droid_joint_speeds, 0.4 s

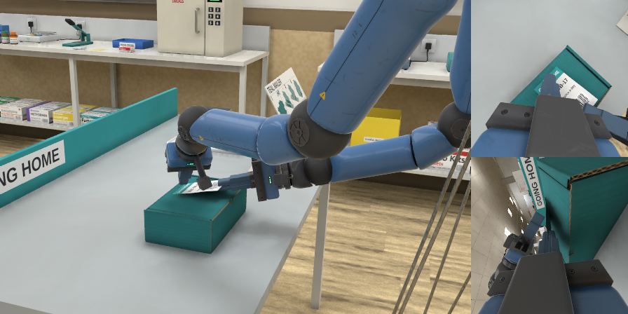R joints -5 -5 75 106 -25 -19, 561 -86 103, 86 47 -20, -21 -4 -98, 0. L joints -20 24 61 22 -49 -34, 653 -56 112, 48 -47 -74, -70 -71 0, 0. Torso joints 771. Base. Camera -19 907 546, 46 -83 -31, -87 -49 2

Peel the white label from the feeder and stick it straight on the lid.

[0.00, 0.00, -0.01, 0.02, 0.00, -0.02, 1.00, -0.04, 0.07, -0.24, 0.03, 0.17, -0.03, 1.00, 0.000, 0.000, 0.000, 0.000]
